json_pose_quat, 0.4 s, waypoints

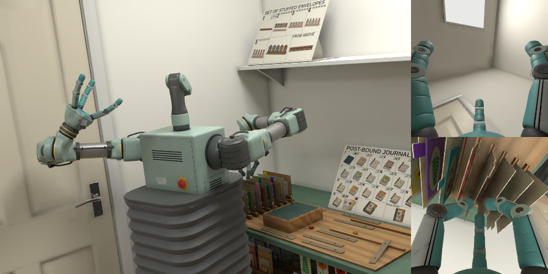R 483 64 190, 6 14 -99, -94 35 -1, 22, tips 0 -19 147, 16 10 146, -16 10 146. L -262 80 680, 53 -39 75, 43 -64 -64, 142, tips 0 82 147, 71 -41 147, -71 -41 147. Base. Camera -1237 -1199 756, 74 64 -17, 64 -76 -11
{"right": {"position": [0.483, 0.064, 0.190], "rotation": [0.067, -0.570, 0.818, 0.041], "gripper": 0.022, "thumb": [0.000, -0.019, 0.147], "index": [0.016, 0.010, 0.146], "middle": [-0.016, 0.010, 0.146]}, "left": {"position": [-0.262, 0.080, 0.680], "rotation": [0.307, -0.201, 0.292, -0.883], "gripper": 0.142, "thumb": [0.000, 0.082, 0.147], "index": [0.071, -0.041, 0.147], "middle": [-0.071, -0.041, 0.147]}, "base": [0.000, 0.000, 0.000]}

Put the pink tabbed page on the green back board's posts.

{"right": {"position": [0.487, 0.063, 0.164], "rotation": [0.076, -0.616, 0.783, 0.042], "index": [0.017, 0.010, 0.147], "middle": [-0.017, 0.010, 0.147]}}
